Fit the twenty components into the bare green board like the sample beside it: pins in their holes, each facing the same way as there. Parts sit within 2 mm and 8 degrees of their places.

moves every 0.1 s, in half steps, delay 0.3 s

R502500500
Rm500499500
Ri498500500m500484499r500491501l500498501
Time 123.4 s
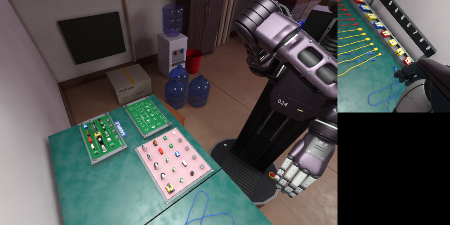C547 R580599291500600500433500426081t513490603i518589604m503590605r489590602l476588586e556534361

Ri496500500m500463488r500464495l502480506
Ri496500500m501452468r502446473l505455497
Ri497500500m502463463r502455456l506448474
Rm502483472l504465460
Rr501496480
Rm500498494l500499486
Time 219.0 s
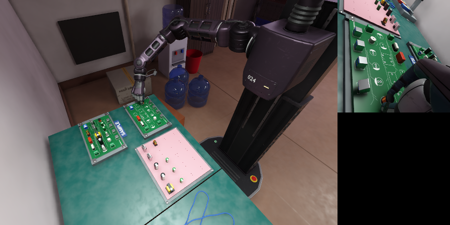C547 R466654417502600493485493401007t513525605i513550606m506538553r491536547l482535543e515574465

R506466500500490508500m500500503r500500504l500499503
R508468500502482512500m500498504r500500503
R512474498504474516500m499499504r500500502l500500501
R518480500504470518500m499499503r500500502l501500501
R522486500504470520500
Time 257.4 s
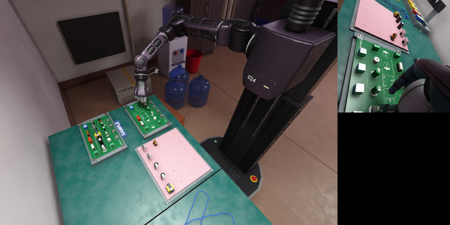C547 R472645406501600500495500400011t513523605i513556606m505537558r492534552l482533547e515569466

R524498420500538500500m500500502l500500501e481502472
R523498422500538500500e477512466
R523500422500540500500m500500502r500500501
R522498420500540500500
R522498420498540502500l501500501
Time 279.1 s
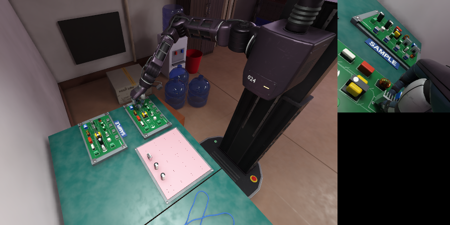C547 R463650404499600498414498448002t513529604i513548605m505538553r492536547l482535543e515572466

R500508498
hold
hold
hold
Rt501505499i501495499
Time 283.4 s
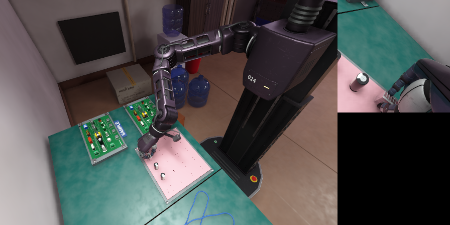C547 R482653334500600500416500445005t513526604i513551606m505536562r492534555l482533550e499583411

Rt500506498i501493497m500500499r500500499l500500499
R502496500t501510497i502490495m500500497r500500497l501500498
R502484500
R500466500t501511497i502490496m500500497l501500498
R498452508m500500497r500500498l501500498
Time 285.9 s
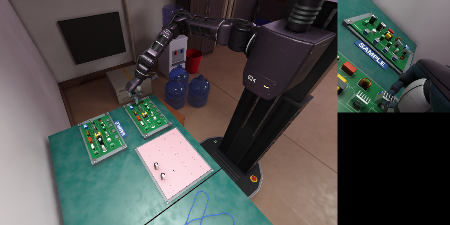C547 R458642411500600500416500445002t513528604i514547605m505538553r492536547l482535543e518570469

hold
hold
Rt503511497i501491497
hold
hold
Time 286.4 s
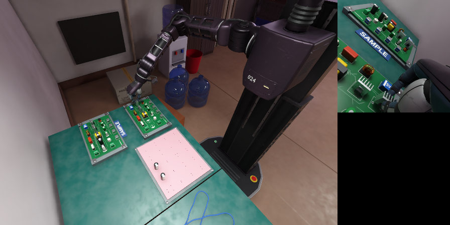C547 R458648413500600500416500445002t513528604i514547605m505538553r492536547l482535543e517571468

hold
R500498498t501509497i501489496
hold
hold
hold
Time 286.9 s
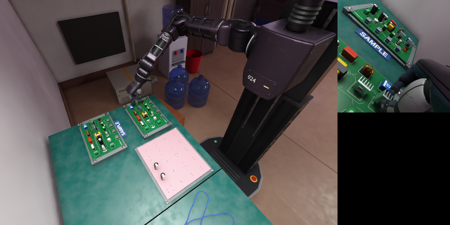C547 R458648413500600500416500445001t515529604i514548606m505538553r492536547l482535543e517571468

R500500500500492500500
R498504500502484502500
R500508500
R502510500502496500500
R502510500
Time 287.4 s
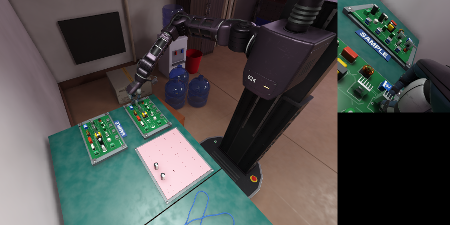C547 R457648413500600500418500442002t515529604i513547605m505538552r492536547l482535543e517571468

R502508498t500509497
R502508498
R502506498
R502506498
hold
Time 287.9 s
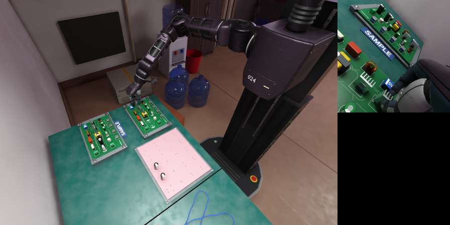C547 R457651413500600501420501439001t514529604i513547605m505538552r492536547l482535543e516571467

R504506500
hold
hold
R502500500
R502494500
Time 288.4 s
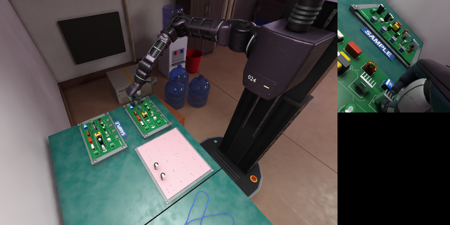C547 R457651413499600501420500439001t514529604i513547605m505538552r492536547l482535543e516572467

R502490498t499509497
R502486498
R504488498
hold
hold
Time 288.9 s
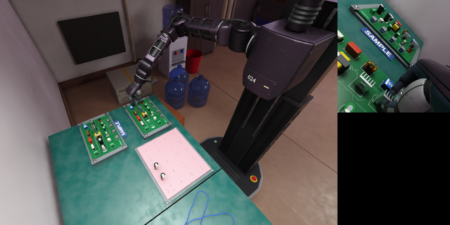C547 R457650413500600501420501439002t514529604i513547605m505538552r492536547l482535543e516571467

hold
R502502500498504502500
R502502498496510506500
R504502498494514508500
R504502498494514506500
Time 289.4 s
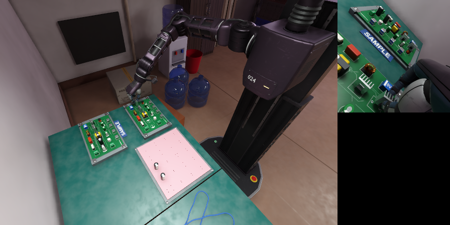C547 R457649413500600501420501440001t513529604i513547605m505538552r492536547l482535543e517571468

R502504498496508504500
R502504498
R502506498
R502506498
R502508498
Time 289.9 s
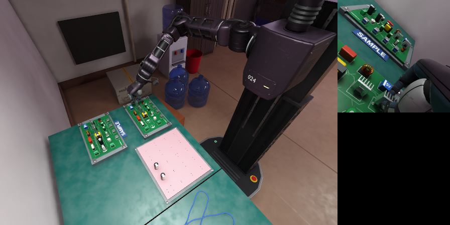C547 R458650413495600497415494447001t513529604i513547605m505538552r492536547l482535543e518572469

R502506498
R502504498
hold
hold
hold
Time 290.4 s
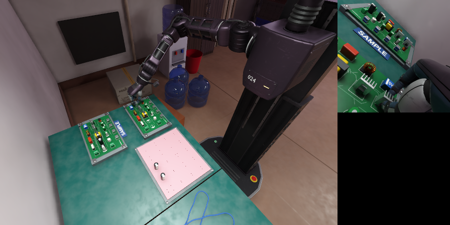C547 R458652412495600497415494447001t513529604i513547605m505538552r492536547l482535543e517573468

R500498500t501504499i501494498
Rt501500500i500499500
R502498500t500498500i500502500
Rt500496500i500504500
R502498498i500504500
R502496498
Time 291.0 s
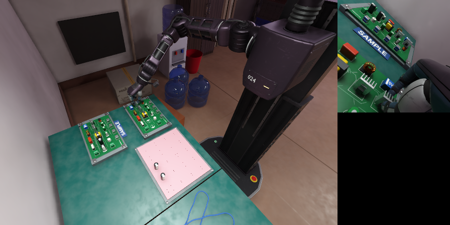C547 R458652413495600497415494447004t513527604i513548606m505538552r492536547l482535543e517573468

R502484498t500501500i499504500m500499504r500500501l500500502
R502470496t500501500m500499503r500498505l500499503
R506460486500498500500m500499506r500500504l500498505
R513458470t500494501i500506500r500499503l500499503
R523466444502494498500r500500502l500500503e486492488
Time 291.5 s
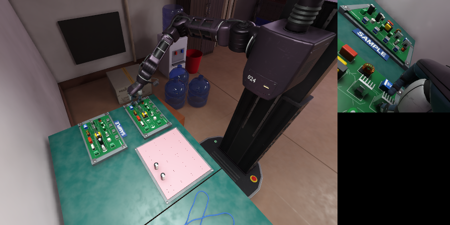C547 R458648412495600497415494447008t513525604i513554606m505537555r492535549l482534544e518572469

R532480421502492498500t500494500m500500502e474494474
R536490405500492498500m500500502r500500502
R538498399500492500500l501500501
R540500399502492498500m500500502r500500502
R542500399502492498500m500500502
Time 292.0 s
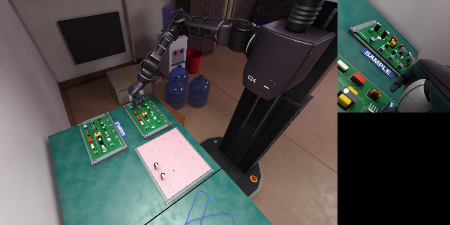C547 R464641397496600498418495443017t513519605i513560606m505536560r492534553l481534549e514570465

R542500399500492498500l500499501
R540500399500492500500e463508429
R540498399500492500500
R540498399500492498500
R540500399500492498500
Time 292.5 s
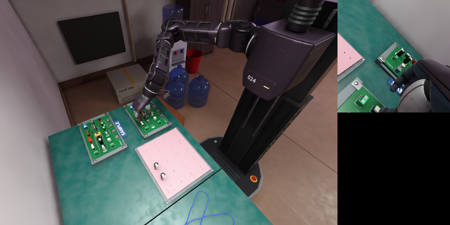C547 R474642371497600498422497438017t513518604i513560606m505536562r492534555l482533550e504573449

R540498399502492498500
R540498401502490500500e484506408
R540500401500490500500e490504408
R540500399500492500500e496508406
R540498401500492498500e502508406
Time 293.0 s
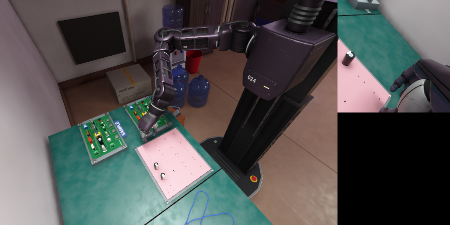C547 R484642345499600499427499432017t513518604i513560606m505536562r492534555l482532550e498576426

R540500405500492498500e508508408
R536502413500494500500e512506418
R529508429500494500500
R521510450
R512506476500498500500
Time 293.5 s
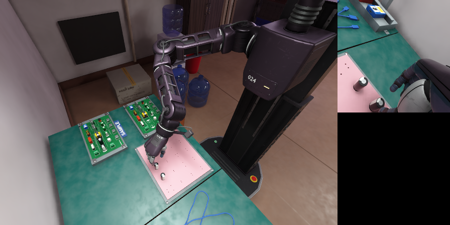C547 R494642320500600500432500427017t513518604i513560606m505536562r492534555l482532550e499578402

R506502492
hold
hold
hold
hold
hold
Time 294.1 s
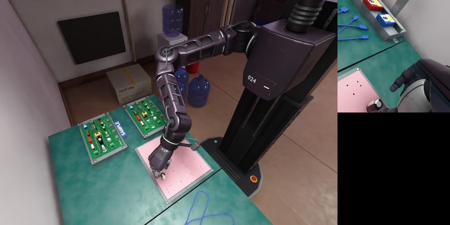C547 R496644314500600500433500426017t513518604i513560606m505536562r492534555l482532550e501579395

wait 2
R504516500
R504534500
R504542500
R502536500t500505500i500494500
R502522500
R502512500i500494500
Rt500504500i500494500
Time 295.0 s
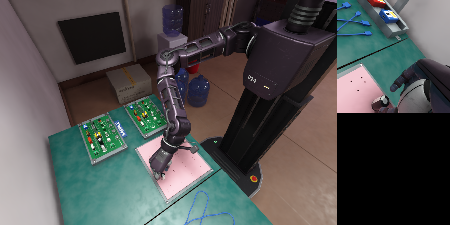C547 R496650314500600500433500426017t513518604i513560606m505536562r492534555l482532550e502584395

Rt500503500i500494500
Rt500503500i501493500
Rt500502500i501496499
Rt500507498i501492497m500501499r500500499l500501499
R502496500t501511497i502489496m500500497r500500498l501500498
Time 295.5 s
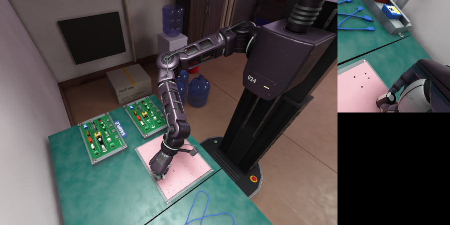C547 R496653314500600500433500426008t513524605i513552606m505536562r492534555l482532550e502585395

R502484500
R502468502t501512496i502489496m500500497r500500498l501500498
R500454510t501512497m500500497r500500498l501500498e490470512
R496448524r500500498e486464526
R491456550t501511497m500500497r500500498l500500498e483468550
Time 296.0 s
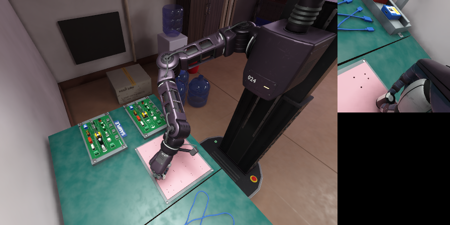C547 R496651314500600500433500426006t513524604i514550606m505536560r492534553l483533548e502584395

R487472576e483476576
R480484596m500500497r500500498l500500498e486480594
R480494604
R478498606m500500498r500500498l500501498
R480500604
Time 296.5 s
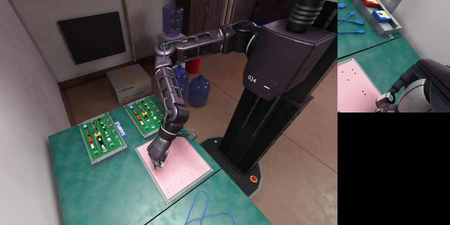C547 R494641326500600500433500426006t513525604i513550606m506537556r492534550l482533546e498576411

R478500606
R478500606m500501499r499501499l500501499e522480602
R478500606
R480504602
R482514588
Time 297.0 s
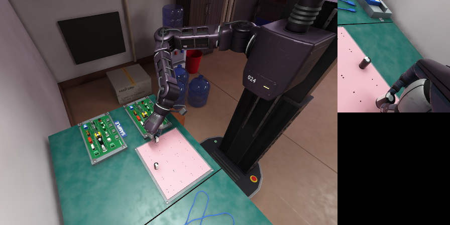C547 R487641354500600500433500426006t513525604i513550606m506537554r492534548l482534544e500573438

R487526568t502511497r500501499
R491534540
R498534516
R500522502
hold
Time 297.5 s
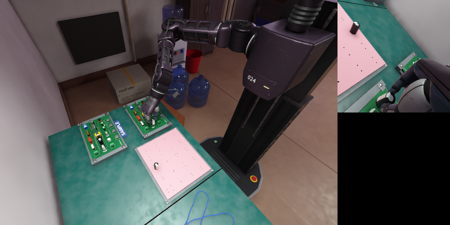C547 R482644376500600500433500426007t513525604i513550606m506538553r491535547l482535543e507573455

hold
hold
R498502500502500498500
R496506500504502498500
R498508498504502498500
R500508498
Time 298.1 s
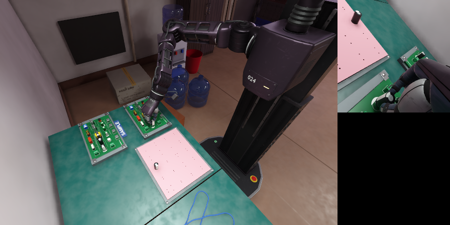C547 R482648377500600500433500426007t513525604i513550605m506538553r491536547l482535543e507574454

R502506498
R502506500
R502508500
R502508500
hold
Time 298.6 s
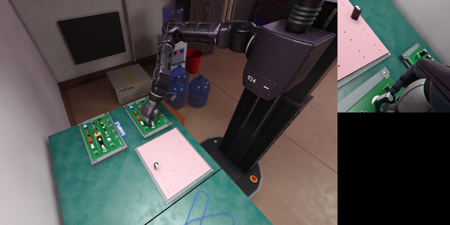C547 R481650377502600502433503426007t513525604i513550605m506538553r491536547l482535543e507575453

hold
Rt501509498i501492498
Rt500503499i500497499
R502498498t500499500i500501500
Rt500496500i500503500
Rt500495500i500505500
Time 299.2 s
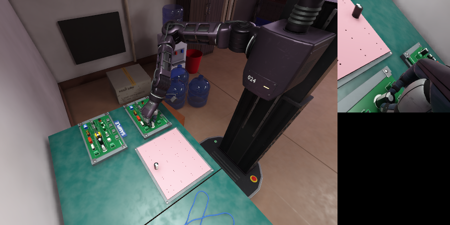C547 R481652378502600502433503426007t513525604i513550606m506538553r491536547l482535543e507575453

R500496500t500495500i500507500m500499504r500500503l500500502
R502484500t500499500m500499503r500499503l500499503
R502470498500502500500i499503500m500500505r500498506l500499505
R502462488500512500500m500500505r500500504
R504460476500526500500t499499500i499502500m500500505r500500503
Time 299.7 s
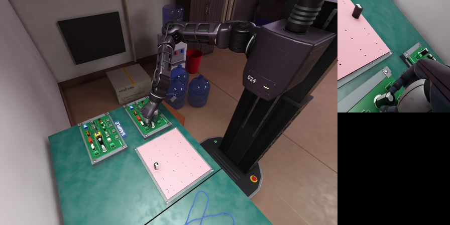C547 R481651378502600502433503426015t513519604i513557606m506537555r491535548l482535544e507575453

R507470460500534500500m500500502r500500502l500500501e481496464
R509480450500536502500m500500502r500499502l500500501
R511490444500536502500t500499500r500500502
R511496444500536502500r500500501
R509498444500538500500m499500501r500500501l501500501
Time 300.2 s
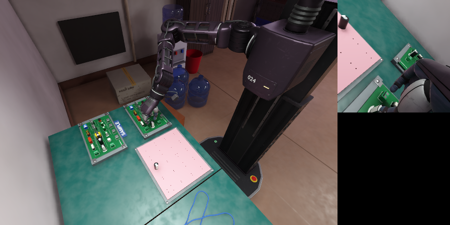C547 R482643372502600501420503440017t513519604i512560606m506537560r492534554l482533548e503573447

R509500444500536500500
R511500444500536500500e484502416
R511500444500536502500l500499501e486488410
R511498444500536502500e490474402
R511500442500538500500e496460392
